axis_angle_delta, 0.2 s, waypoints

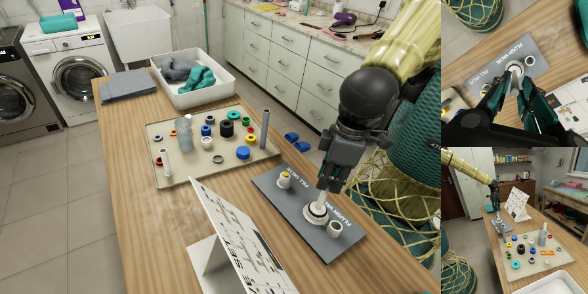R 684 -102 166, 1 0 -100, 87 50 0, 24. Camera 1102 39 612, -43 -60 -67, -79 61 -3

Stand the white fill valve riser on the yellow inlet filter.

position: 0.0 0.0 1.0; rotation: -0.68 -0.71 0.19 0.1
